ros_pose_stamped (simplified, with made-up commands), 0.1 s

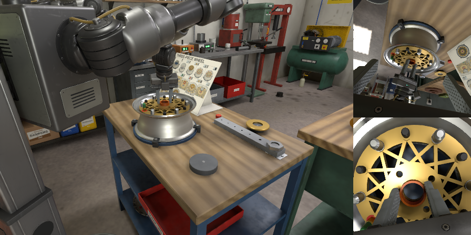R 464 -165 144, 19 14 -97, 59 -81 0, 42. L 535 109 307, -21 -60 -77, 94 -33 0, 110. Base. Camera -295 -620 477, 80 42 -43, 46 -89 -1
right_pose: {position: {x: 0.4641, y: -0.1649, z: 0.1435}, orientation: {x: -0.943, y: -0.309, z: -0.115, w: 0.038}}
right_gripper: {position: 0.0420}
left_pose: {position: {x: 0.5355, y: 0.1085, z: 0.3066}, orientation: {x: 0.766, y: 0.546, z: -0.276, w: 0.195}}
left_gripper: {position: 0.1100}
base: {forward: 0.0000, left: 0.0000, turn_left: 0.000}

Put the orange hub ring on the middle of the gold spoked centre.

right_pose: {position: {x: 0.4653, y: -0.1661, z: 0.1434}, orientation: {x: -0.992, y: -0.046, z: -0.117, w: 0.005}}
right_gripper: {position: 0.0320}
left_pose: {position: {x: 0.5354, y: 0.1097, z: 0.3065}, orientation: {x: 0.766, y: 0.546, z: -0.276, w: 0.196}}
base: {forward: 0.0001, left: 0.0000, turn_left: -0.001}
